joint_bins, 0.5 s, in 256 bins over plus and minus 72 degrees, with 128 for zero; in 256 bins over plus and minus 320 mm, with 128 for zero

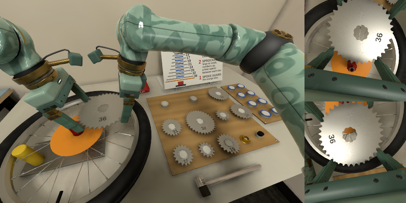R joints 116 23 -85 102 135 -95 19, 475 7 188, 0 31 -95, 100 0 0, 108. L joints 136 43 -110 112 143 -82 -4, 475 129 188, 1 -28 -96, -100 -1 -1, 108. Torso joints 210. Base. Head -14 43. Camera 204 -19 442, 71 -18 -68, -25 -97 0

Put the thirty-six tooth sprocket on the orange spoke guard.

128 128 128 128 128 128 128 246 128 129 128 128 128 128 128 247 128 128 135 128 128 128
